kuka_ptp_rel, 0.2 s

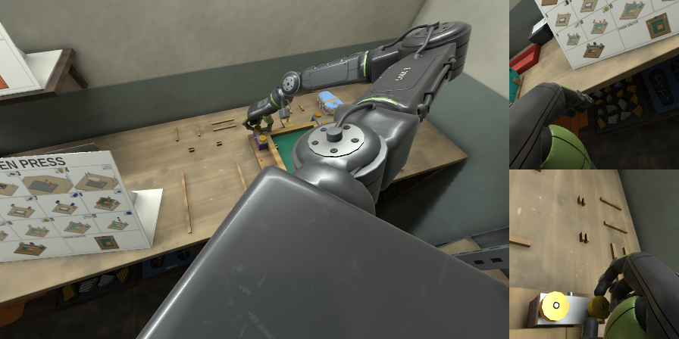R joints 68 105 -99 105 118 -28 -46, 323 -494 859, 0 0 -100, 92 39 0, 15, tips 17 26 107, 18 67 107, 6 45 63, -10 42 56, -22 42 51. L joints -15 52 36 133 74 -89 -5, 330 357 969, 0 -1 -100, -91 42 0, 96, tips 15 12 123, 21 -106 124, 4 -106 125, -13 -107 122, -28 -104 102. Torso joints 426. Base. Head -57 57. Camera 57 -59 1381, 29 -45 -84, -84 -54 0

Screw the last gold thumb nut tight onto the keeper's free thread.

R: PTP_REL {A1 -0.01, A2 0.01, A3 0.01, A4 0.03, A5 -0.04, A6 0.00, A7 0.05}
R: GRIP(21.6)
R: SET_index({index_x -1.4, index_y 2.2, index_z 0.1})
R: SET_middle({middle_x 0.0, middle_y -1.4, middle_z 4.9})
R: SET_ring({ring_x 0.0, ring_y -0.3, ring_z 2.4})
R: SET_little({little_x -0.5, little_y -1.1, little_z 3.9})
